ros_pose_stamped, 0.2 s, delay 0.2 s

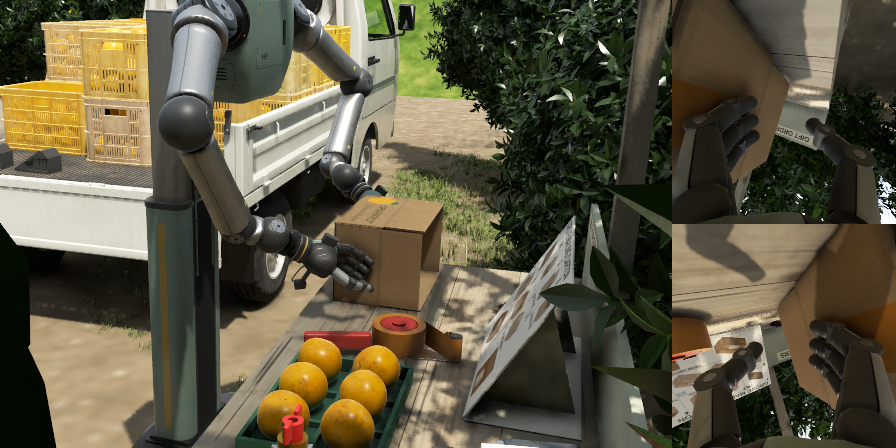R 437 -213 88, 77 45 -46, -39 89 22, 54, tips 0 -35 145, 23 37 147, 0 37 147, -23 38 147. L 430 168 88, 79 -41 -46, 35 91 -22, 55, tips 0 35 145, 23 -38 147, 0 -38 147, -23 -37 147. Base. Camera 850 -1783 683, -28 92 -28, 95 30 3
right_pose: {position: {x: 0.4371, y: -0.2131, z: 0.0881}, orientation: {x: -0.118, y: 0.846, z: 0.198, w: 0.481}}
right_gripper: {position: 0.0544}
right_thumb: {thumb_x: 0.0000, thumb_y: -0.0346, thumb_z: 0.1453}
right_index: {index_x: 0.0230, index_y: 0.0373, index_z: 0.1473}
right_middle: {middle_x: 0.0000, middle_y: 0.0375, middle_z: 0.1467}
right_ring: {ring_x: -0.0230, ring_y: 0.0375, ring_z: 0.1465}
left_pose: {position: {x: 0.4301, y: 0.1676, z: 0.0881}, orientation: {x: 0.098, y: 0.848, z: -0.188, w: 0.485}}
left_gripper: {position: 0.0548}
left_thumb: {thumb_x: 0.0000, thumb_y: 0.0349, thumb_z: 0.1448}
left_index: {index_x: 0.0230, index_y: -0.0381, index_z: 0.1470}
left_middle: {middle_x: 0.0000, middle_y: -0.0376, middle_z: 0.1469}
left_ring: {ring_x: -0.0230, ring_y: -0.0369, ring_z: 0.1466}
base: {forward: 0.0000, left: 0.0000, turn_left: 0.000}

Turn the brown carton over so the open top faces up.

right_pose: {position: {x: 0.4328, y: -0.2197, z: 0.0825}, orientation: {x: -0.078, y: 0.928, z: 0.210, w: 0.299}}
right_gripper: {position: 0.0508}
right_thumb: {thumb_x: 0.0000, thumb_y: -0.0350, thumb_z: 0.1454}
right_index: {index_x: 0.0230, index_y: 0.0336, index_z: 0.1468}
right_middle: {middle_x: 0.0000, middle_y: 0.0338, middle_z: 0.1465}
right_ring: {ring_x: -0.0230, ring_y: 0.0337, ring_z: 0.1464}
left_pose: {position: {x: 0.4239, y: 0.1744, z: 0.0832}, orientation: {x: 0.055, y: 0.928, z: -0.206, w: 0.306}}
left_gripper: {position: 0.0505}
left_thumb: {thumb_x: 0.0000, thumb_y: 0.0354, thumb_z: 0.1451}
left_index: {index_x: 0.0230, index_y: -0.0339, index_z: 0.1470}
left_middle: {middle_x: 0.0000, middle_y: -0.0337, middle_z: 0.1471}
left_ring: {ring_x: -0.0230, ring_y: -0.0337, ring_z: 0.1465}
base: {forward: 0.0000, left: -0.0002, turn_left: 0.000}
